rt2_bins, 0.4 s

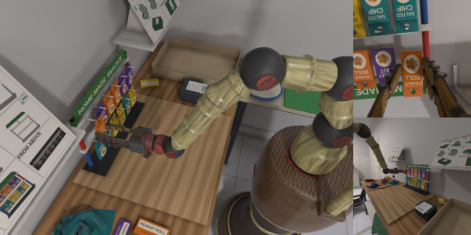R 812 150 1042, 100 -2 -9, 2 100 5, 46. Base. Camera 401 652 1832, 16 -63 -76, -96 -28 2

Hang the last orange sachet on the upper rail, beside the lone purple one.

0 151 128 123 129 128 128 168 128 128 128
